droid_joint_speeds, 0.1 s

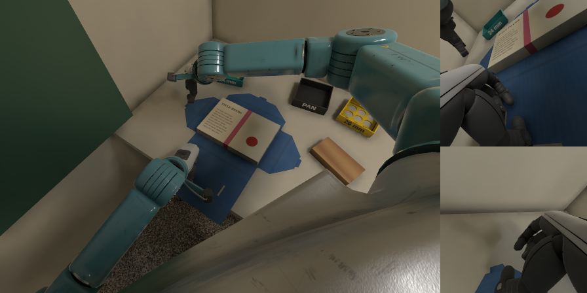R joints 70 40 -83 92 35 -59 90, 592 -179 52, 6 27 -96, 94 -33 -3, 17, tips 17 24 107, 17 69 107, 6 44 74. L joints 29 6 -64 104 3 -73 32, 375 -86 -3, 3 -3 -100, -80 60 -5, 11, tips 17 -28 106, 18 -66 107, 6 -43 74. Torso joints 308. Base. Head -29 60. Camera 125 -33 546, 44 -25 -87, -49 -87 0

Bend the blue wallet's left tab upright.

[0.28, -0.09, -0.24, -0.44, 0.91, 0.45, -1.80, 0.82, 0.000, 0.000, 0.000, 0.000, 0.000, 0.000, 0.000, 0.000, 0.000, 0.00, 0.00, 0.00, 0.00, 0.00, 0.00, 0.00, 0.87, 0.000, 0.000, 0.000, 0.000, 0.000, 0.000, 0.000, 0.000, 0.000, 0.000, 0.000, 0.000, 0.00, 0.00, 0.00]
